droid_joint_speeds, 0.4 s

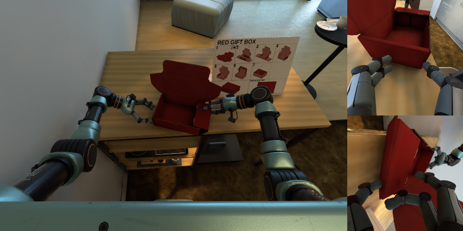R joints 17 14 80 66 -86 -97, 552 -155 916, 19 78 -60, -19 63 75, 43, tips 0 -56 136, 12 30 146, -12 -22 98. L joints 34 8 43 65 -90 -15, 566 116 865, -3 -86 -51, -100 4 0, 66, tips 0 47 145, 12 -37 147, -12 -35 147. Torso joints 784. Base. Head 0 57. Camera 124 0 1532, 54 0 -84, 0 -100 0

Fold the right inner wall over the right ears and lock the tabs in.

[0.00, 0.00, 0.00, 0.00, 0.00, 0.00, 0.69, 0.000, 0.008, -0.003, 0.000, 0.000, 0.000, 0.000, 0.000, 0.000, 0.00, 0.00, 0.00, 0.00, 0.00, 0.00, 0.47, 0.000, -0.032, 0.006, 0.000, 0.000, 0.000, 0.000, 0.000, 0.000, 0.000, 0.000, 0.000, 0.000, 0.00, 0.00]
